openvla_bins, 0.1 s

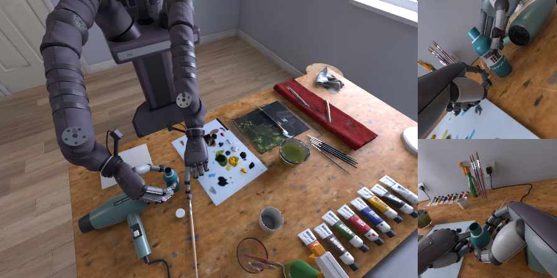R -122 123 570, 72 12 69, 40 73 -55, 38, tips 16 13 140, 21 66 141, 4 66 141, -12 60 136, -27 62 121. L -52 141 661, 6 85 52, -1 -52 85, 0, tips 35 -88 105, 29 -118 140, 6 -32 67, -9 -29 61, -22 -30 56. Camera 600, -1 -60 -80

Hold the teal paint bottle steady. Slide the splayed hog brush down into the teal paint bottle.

128 128 128 128 128 128 51 128 128 128 128 128 128 128 128 128 128 128 128 128 128 128 128 128 128 128 128 128 0 128 128 128 128 128 128 128 128 128 128 128 128 128 128 128
